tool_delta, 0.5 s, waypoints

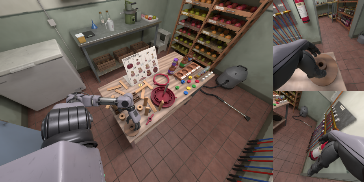R 427 287 -374, 0 100 0, 91 0 42, 96, tips 15 -12 123, 26 105 124, 5 106 125, -16 106 122, -40 102 103. L -38 723 195, -25 92 -30, -78 0 63, 59, tips 15 -10 124, 24 -84 126, 5 -84 125, -11 -40 66, -27 -38 60. Base. Head 65 54. Camera 789, 0 81 59, 100 0 0

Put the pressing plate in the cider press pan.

L489500527500500500485t500493500i500505499m500506500r500500499l500500499
